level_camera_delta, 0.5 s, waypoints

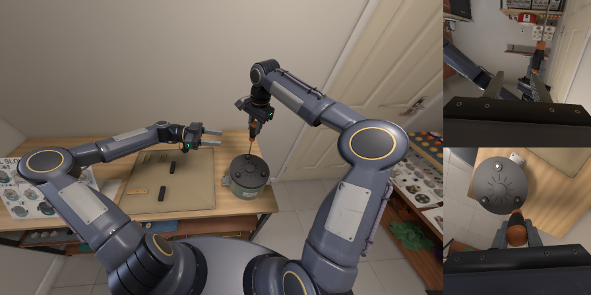R 135 401 471, 2 100 1, -58 0 81, 28. L -11 403 419, 99 5 -11, 11 0 99, 48. Base. Camera 1592, 0 74 68, 100 0 0

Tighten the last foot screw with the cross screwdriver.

R497510500500500501490 L500500500500500500500 B500500500
